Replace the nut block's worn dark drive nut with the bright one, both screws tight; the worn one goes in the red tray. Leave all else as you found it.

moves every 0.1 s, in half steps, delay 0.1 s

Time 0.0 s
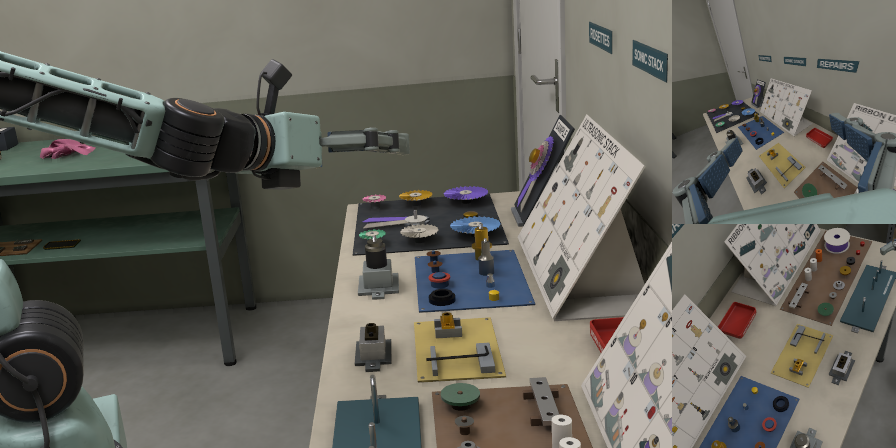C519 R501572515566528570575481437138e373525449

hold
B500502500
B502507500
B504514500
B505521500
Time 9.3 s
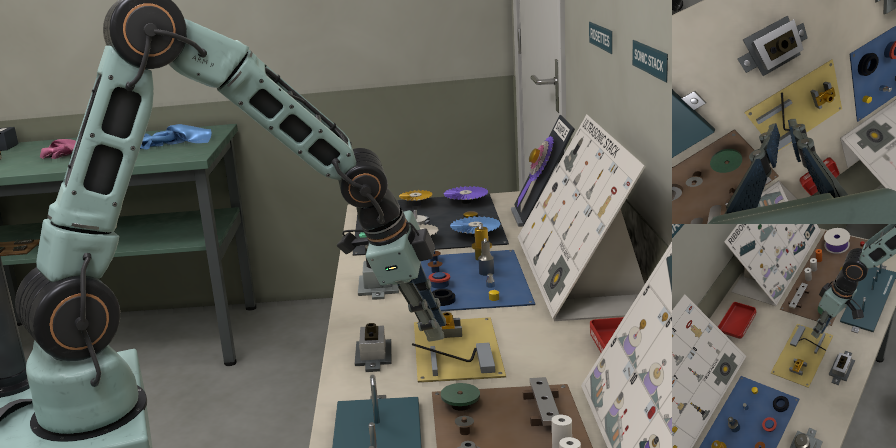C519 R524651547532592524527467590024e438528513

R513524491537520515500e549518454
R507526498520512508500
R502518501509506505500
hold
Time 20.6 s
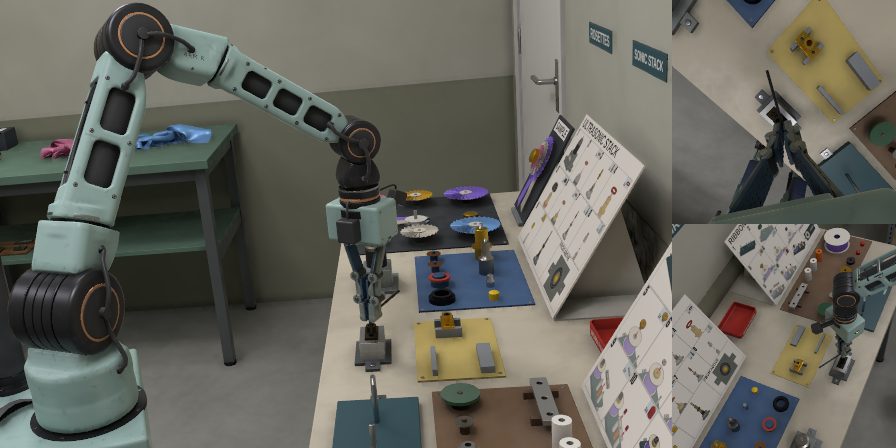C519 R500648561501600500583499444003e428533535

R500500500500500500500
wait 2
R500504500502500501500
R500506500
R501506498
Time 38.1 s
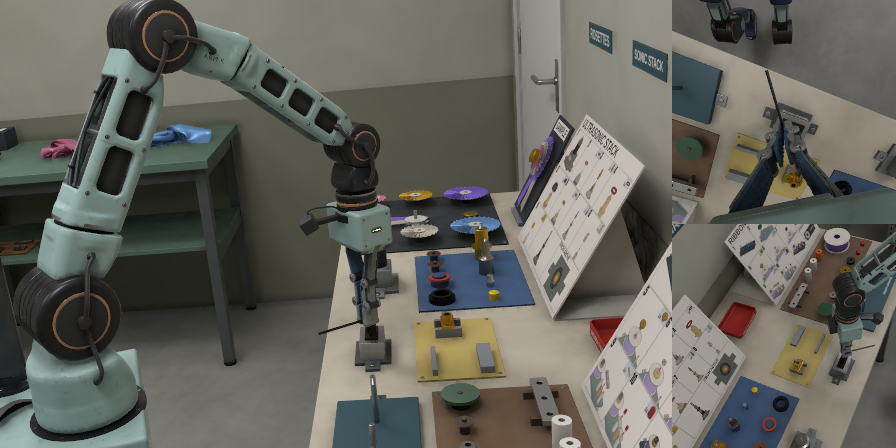C519 R498650560500600500438500579003e439530518

R504500499500390500500
R504500499500388500500
R504500501500388500500
R504500501500390500500
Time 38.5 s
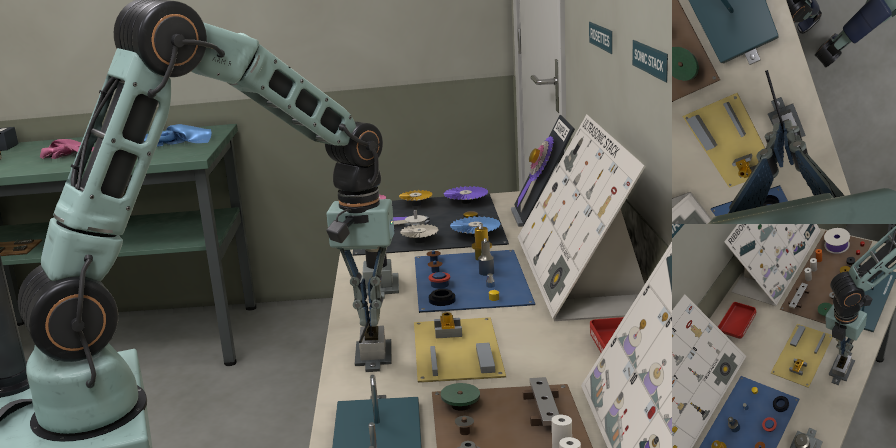C519 R499650560500600500400500498003e443530513

R503500503502390501500e510502488
R503500503502392501500
R501500504501390498500
R501500504501392498500
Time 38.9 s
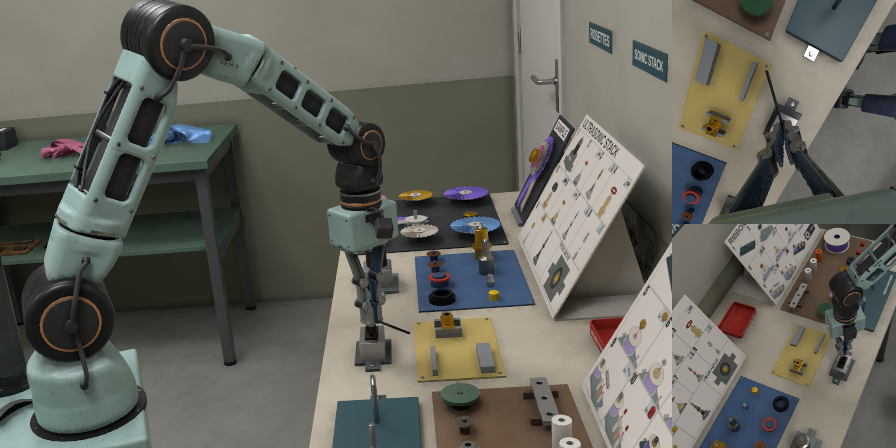C519 R500650560500600500426500433003e445531511

R501500504502394501500
R501500504501390502500
R499500504502390501500
R497500503502396501500
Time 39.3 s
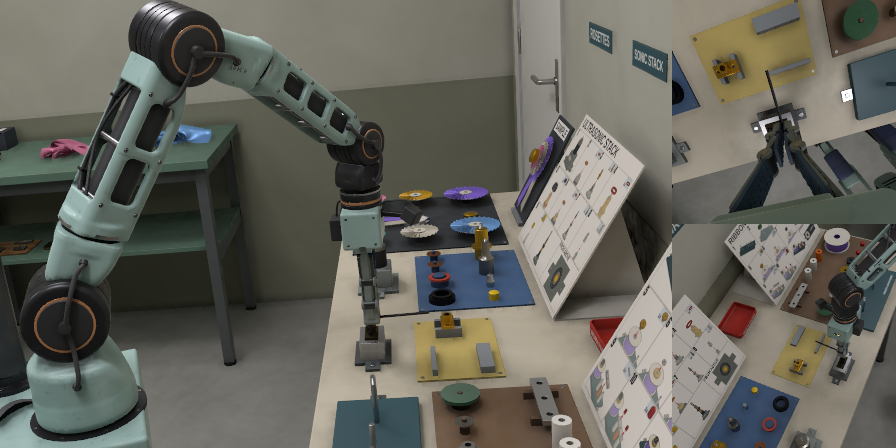C519 R500650561500600500499500400003e449532507

R497500503502414501500
R498500501500438500500
R499500502500466500500
R500500500
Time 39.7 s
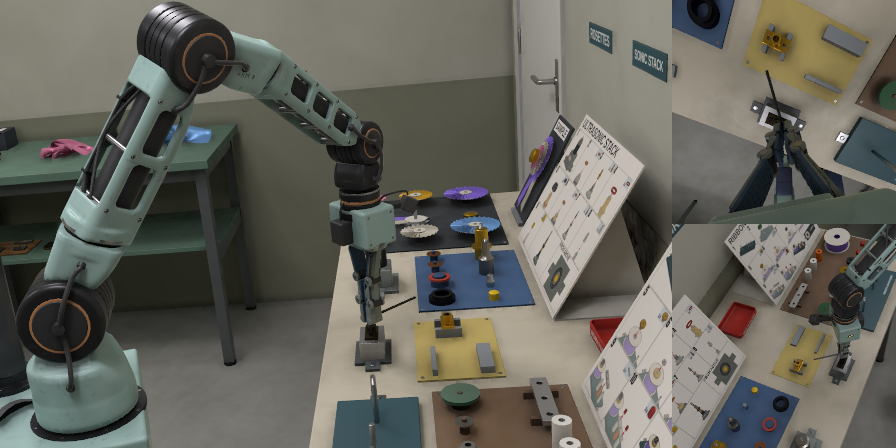C519 R499650561501600500560500420003e452533503

hold
hold
R500496500500506500500
R500490500500518500500
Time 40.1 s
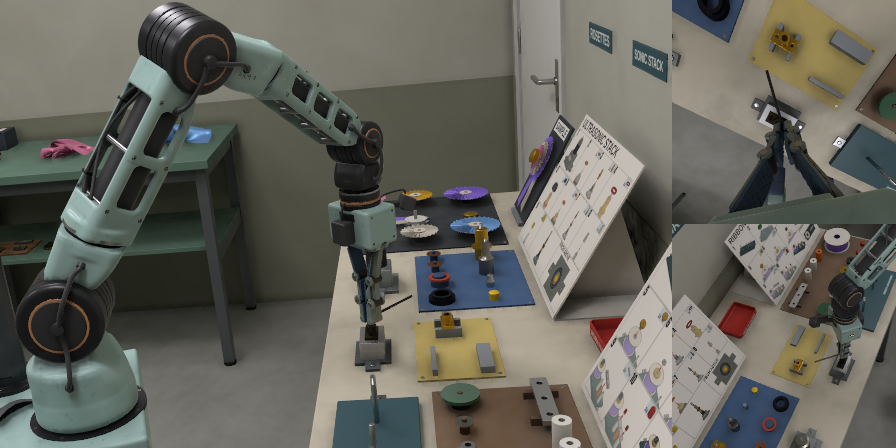C519 R499650561500600500564500423003e452533503

R500490500500548500500
R501494498500576500500
R501500496500598500500
R501500496500608500500
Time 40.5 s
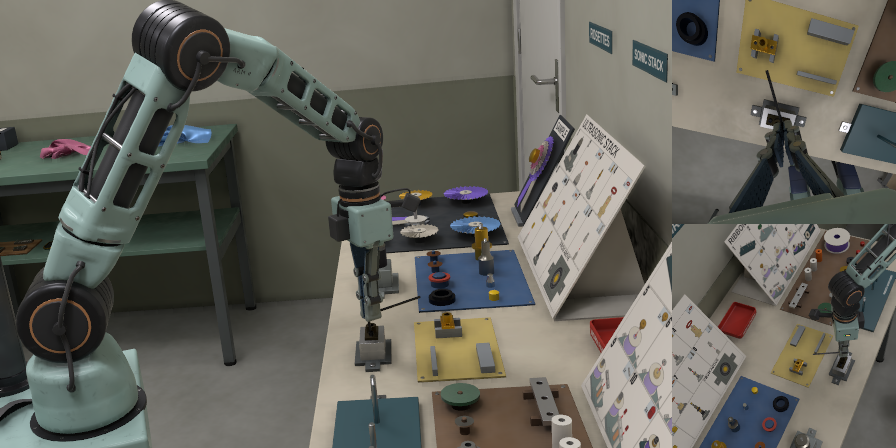C519 R500648561500600500534500406003e450532504

R501500496500614500500
R501500496498614499500
R499500498498614499500
R499498498500616500500
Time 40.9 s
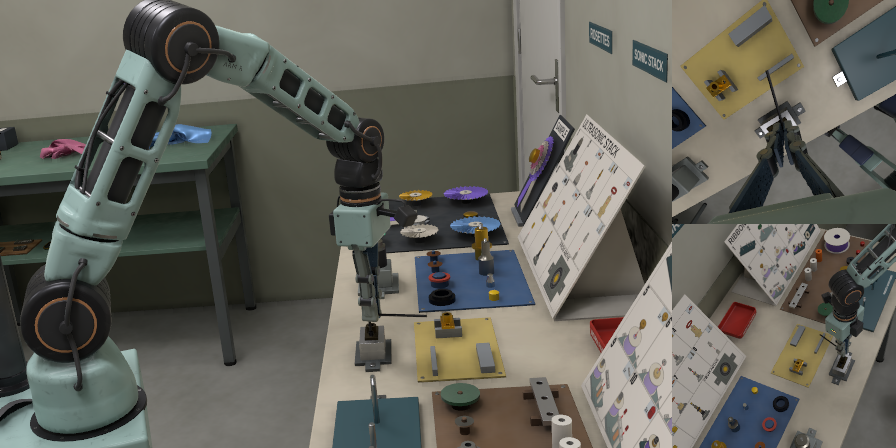C519 R500648560501600500454500411003e446531509

R497500497500614500500
R497500497500612500500
R496500499498616499500
R496500499498616499500
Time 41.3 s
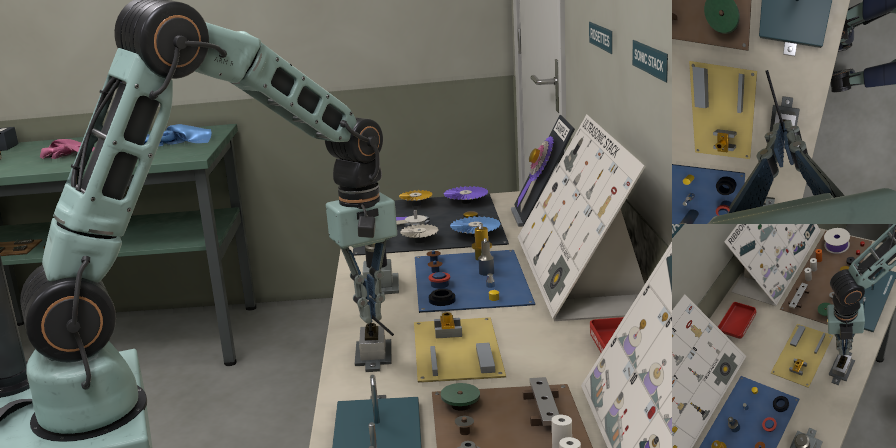C519 R499648560501600500403501477003e443530512

R498500501500616500500
R498500501500614500500
R496500501500614500500
R498500501500616500500
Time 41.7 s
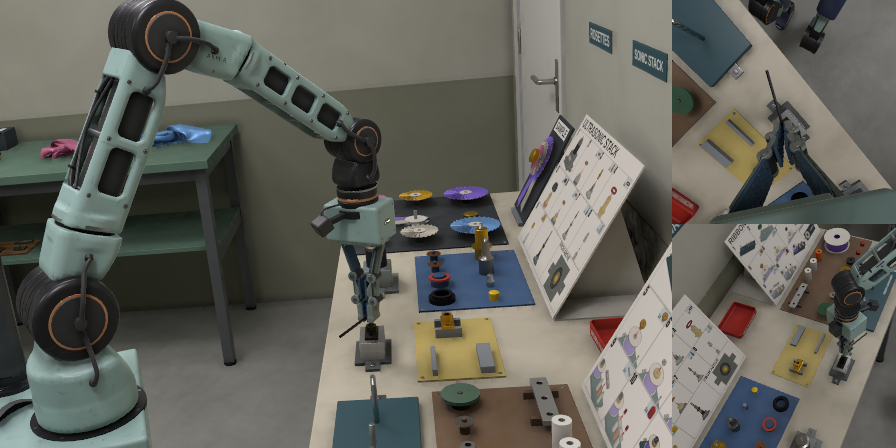C519 R499648560500600500419500559003e440530516

R498500501500616500500
R497500503500614500500
R499500504498616499500
R501500504498612499500
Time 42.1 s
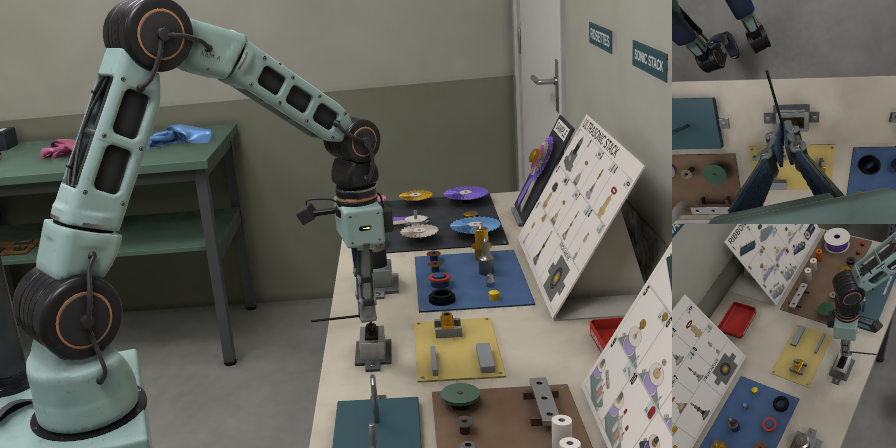C519 R498648560500600500494500600003e437529520

R501500504500612500500
R501500502501612498500
R501500502500614500500
R501500502500612500500e486506527
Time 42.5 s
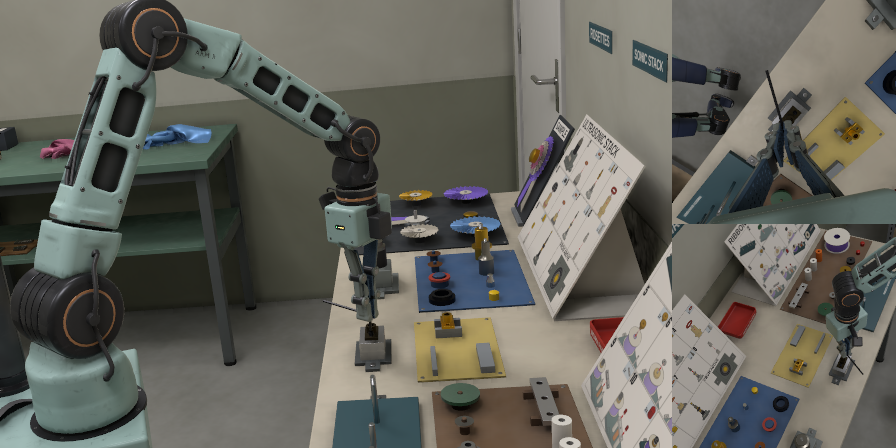C519 R498648561500600500571500570003e435530524

R501502502500590500500
R501502502498562499500
R502502499498532499500
R501500498500510500500
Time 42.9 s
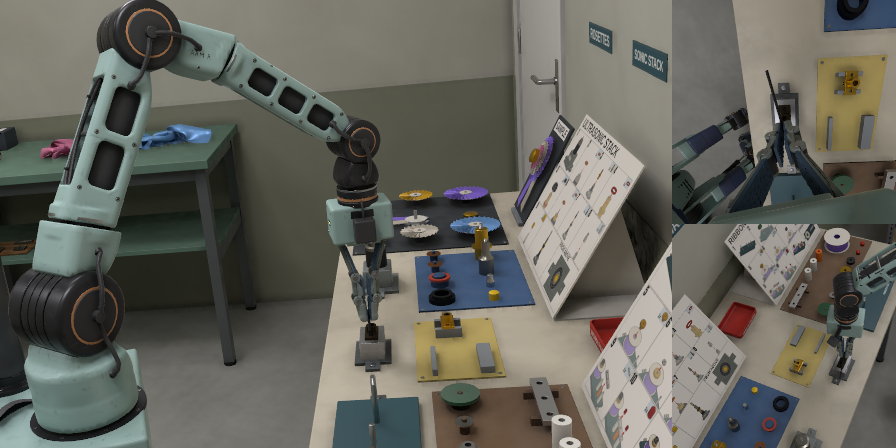C519 R499648562500600500599500510003e432531529

R500500500
hold
R499500502500500500500
R499502502
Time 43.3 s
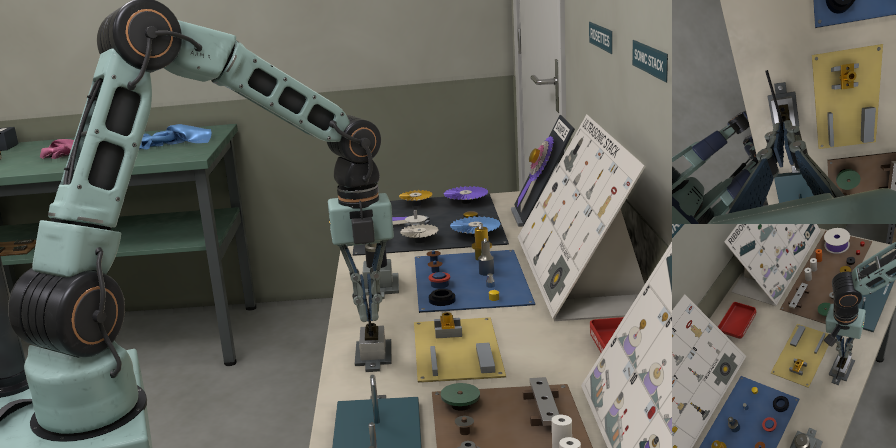C519 R499648561500600500600500506003e432531529

hold
R502506501
R500506500500496500500
R498506499500474500500
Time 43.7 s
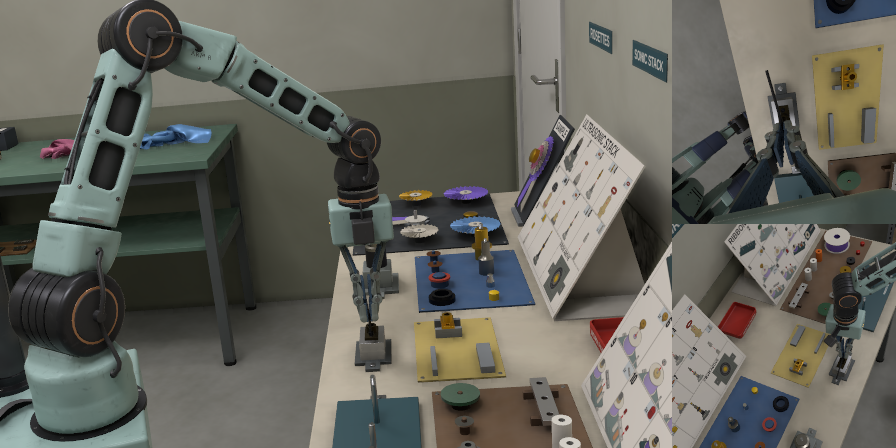C519 R499649562500600500600500505003e432532529

R496504499500446500500
R497502497502418501500
R497502497502400501500
R497502495499394502500
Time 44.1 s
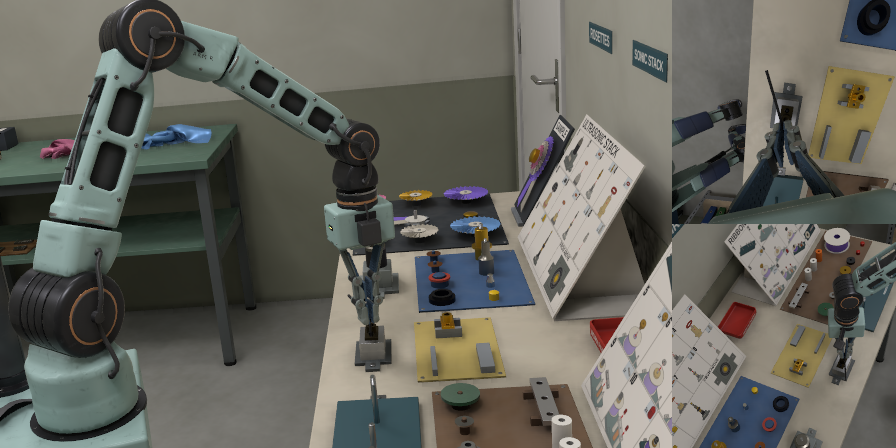C519 R498649561501600500591499542003e434531527

R499502496499394502500
R499502496499390502500
R499502496500392500500
R501502496500390500500
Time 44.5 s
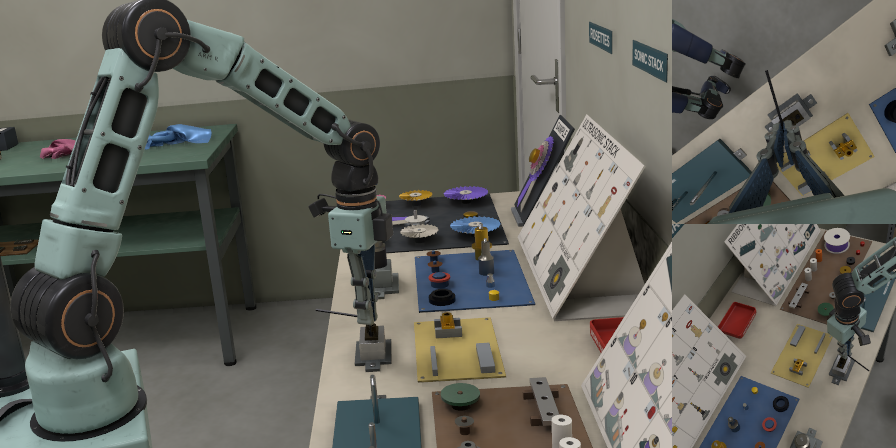C519 R498649561500600500532500595003e436530523

R501500496500392500500
R503502497499392502500
R503502497500394500500
R505502497500392500500
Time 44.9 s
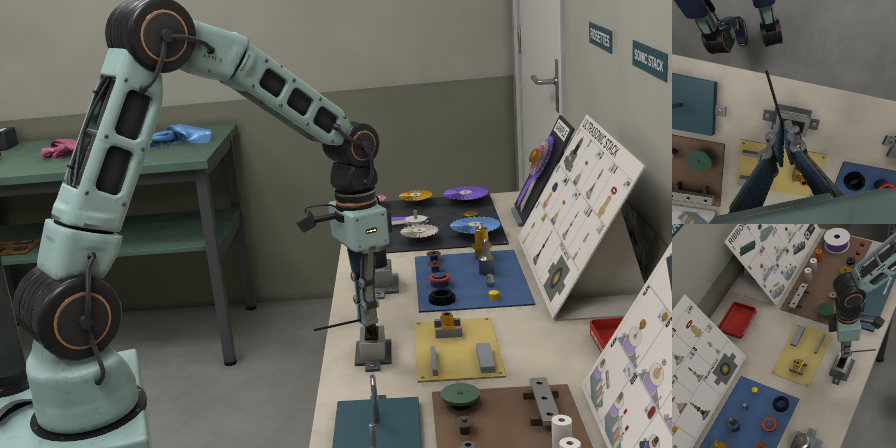C519 R498649560500600500452500588003e439530518

R504502499500390500500
R504502499500392500500
R504502499500392500500
R504502501500390500500
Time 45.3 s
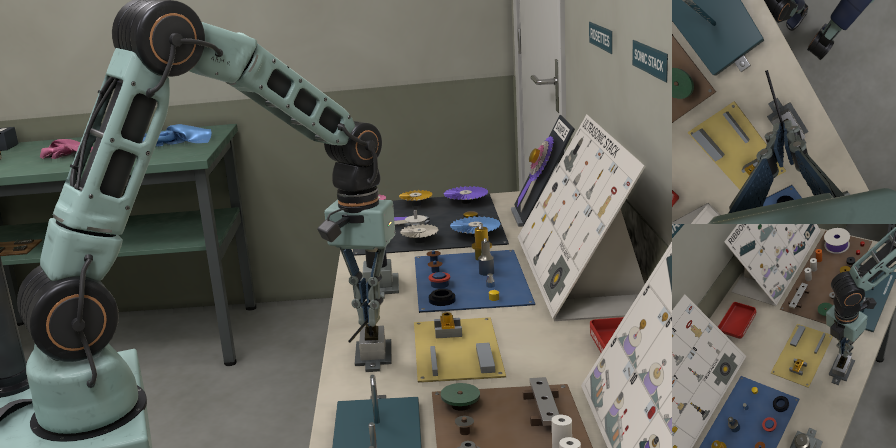C519 R499649560501600500401500515003e443530513

R504500501500392500500
R503500503500392500500
R503502503502392501500
R503500503502390501500
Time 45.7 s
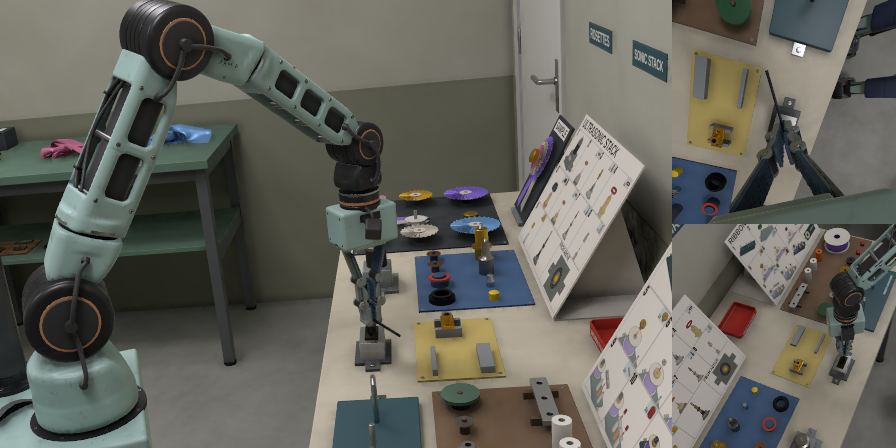C519 R499649560501600500415500447003e445531511

R501500504502392501500
R501500504501392498500
R499500504502392501500e512504487
R499500504502392501500
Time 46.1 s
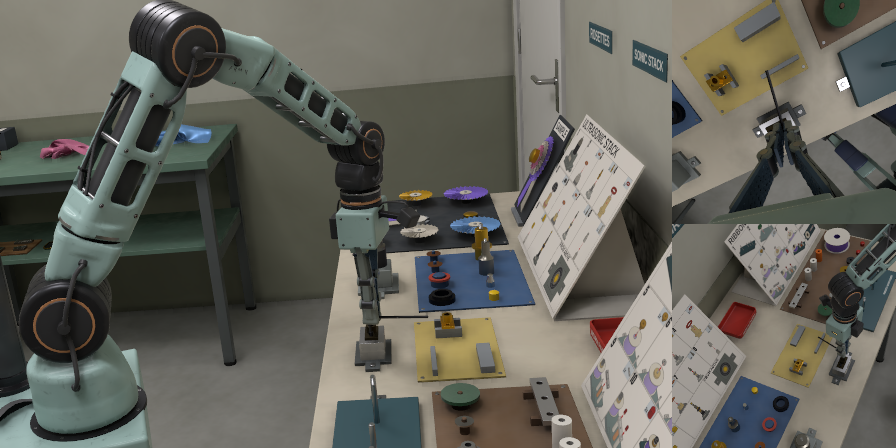C519 R500650560501600500481500402003e449532506

R499500504502396501500
R497500503500414500500
R498500501502438501500
R499500502502466501500
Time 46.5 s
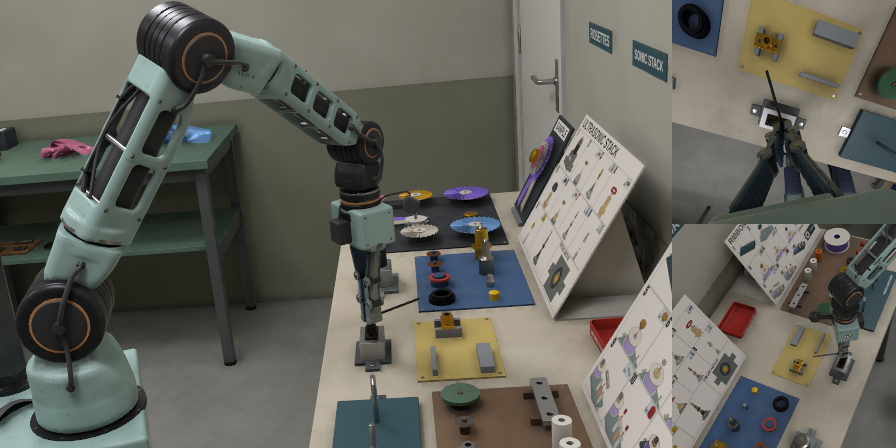C519 R500650561500600500553500415003e452533503

hold
hold
R500494500500506500500
R500490500500518500500
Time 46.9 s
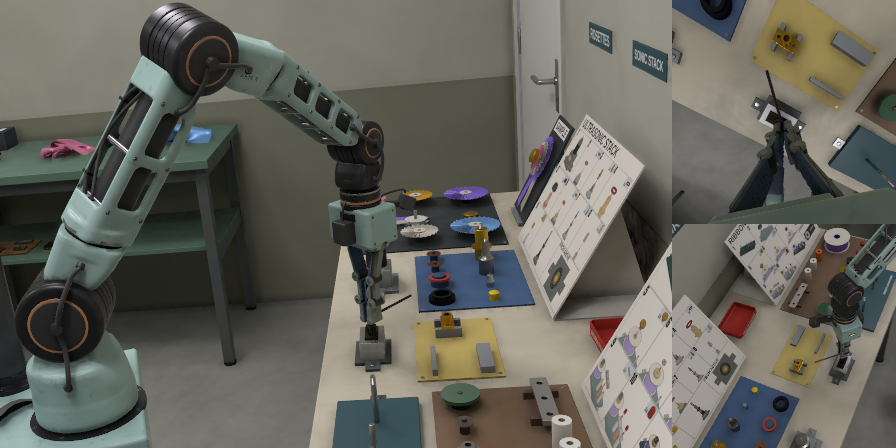C519 R499650561500600501565501424003e452533502

R500490500500546500500
R501496498500578500500
R501500496500598500500
R501500496498608499500
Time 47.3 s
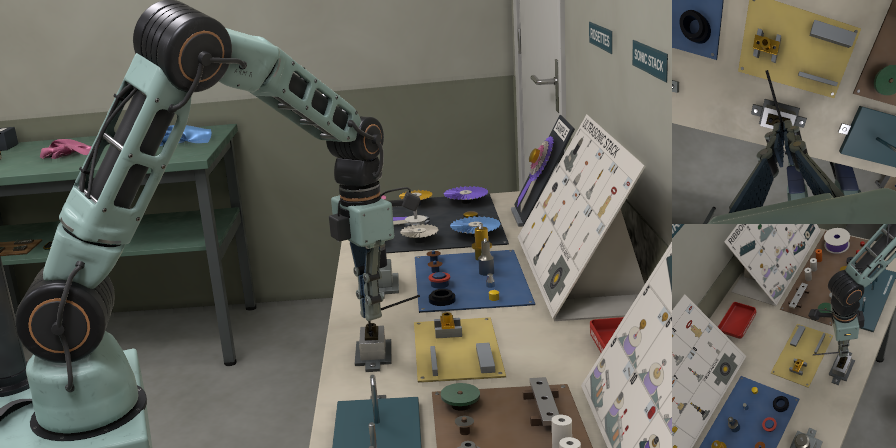C519 R500648561500600501527501404003e449532505

R501498496498614499500
R501500496498614499500
R499500496500614500500
R499500498500616500500
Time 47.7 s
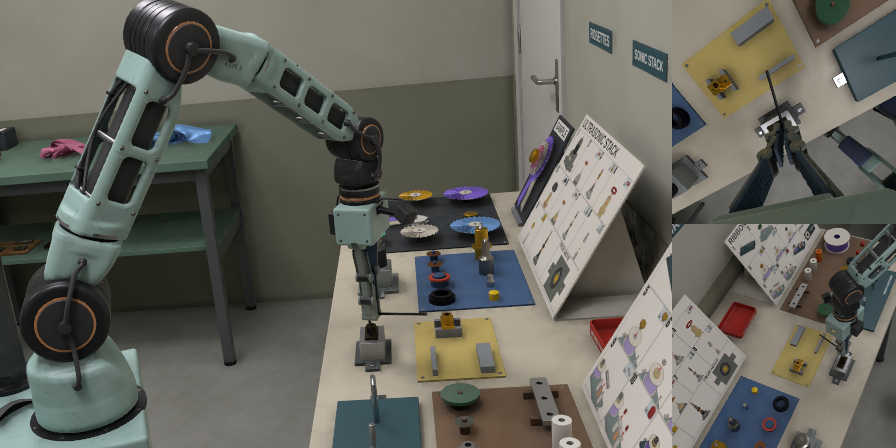C519 R500648560501600500456500410003e446531508

R497500497500616500500
R497500497500614500500
R496500499500614500500
R496500499498616499500
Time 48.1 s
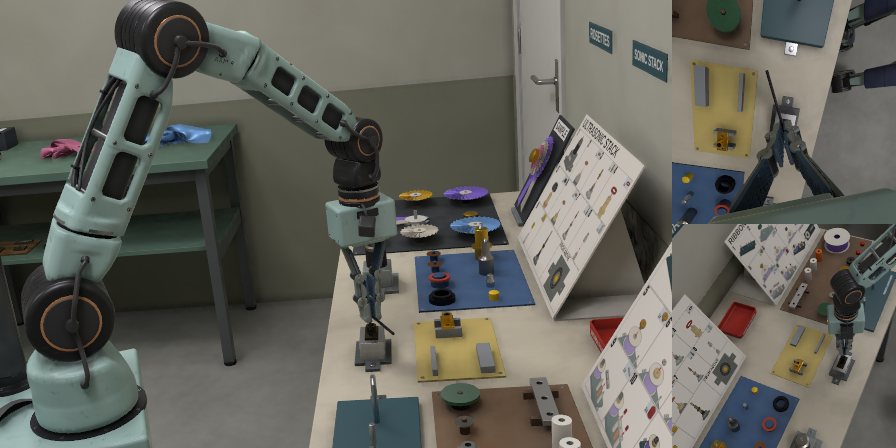C519 R499648560501600500401501487003e442529513

R498500499498614499500
R498500501500614500500
R498500501500614500500
R498500501500616500500
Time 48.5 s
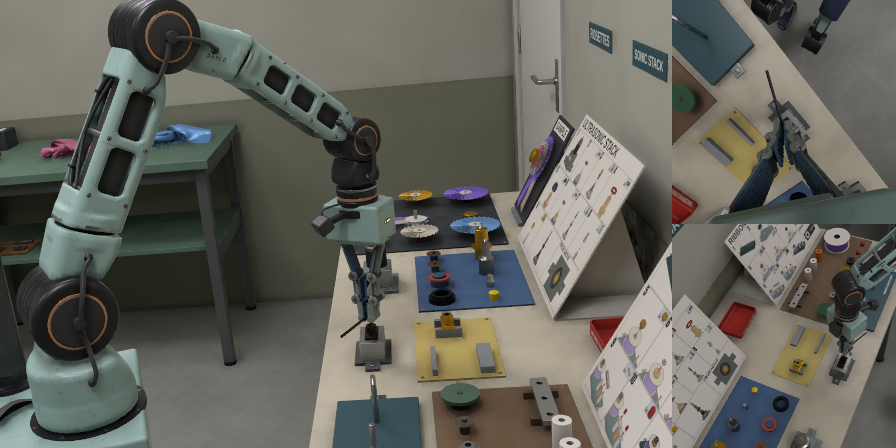C519 R499648560501600500418501557003e440529516

R497500503500612500500
R497500503500614500500
R499500504500614500500
R499500504500616500500
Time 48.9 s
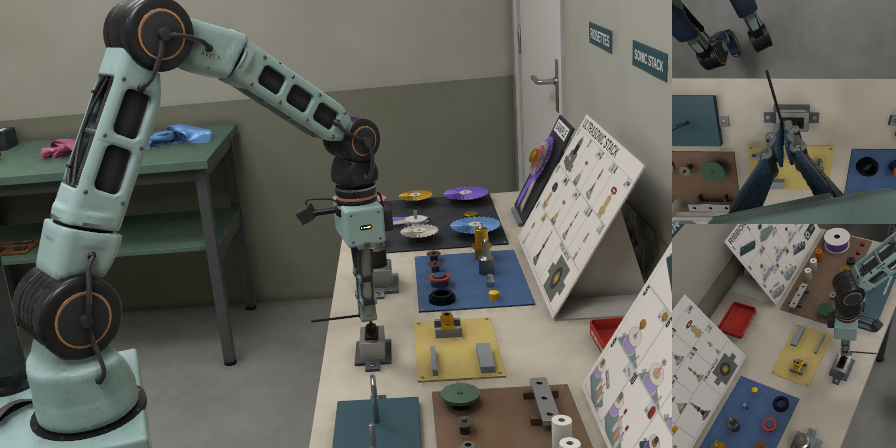C519 R498648560500600500491500600003e437529519

R501500504500614500500
R501500502498612499500
R501500502498614499500
R501500502501610498500
